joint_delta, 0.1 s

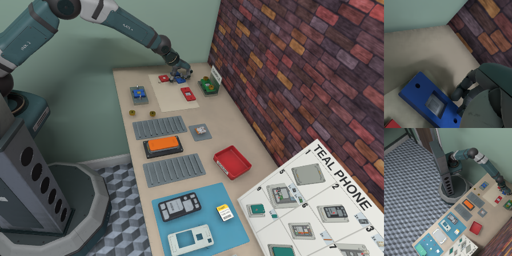R joints 60 42 82 18 -4, 410 -587 -3, -3 -2 -100, 54 -84 0, 30, tips 15 16 107, 16 78 107, 6 44 74. Torso joints 470. Base. Camera -521 -572 665, 68 -9 -72, 3 -99 15

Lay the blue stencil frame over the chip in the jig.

R500501500500500496t501504499i501495500m500500501 B500500500
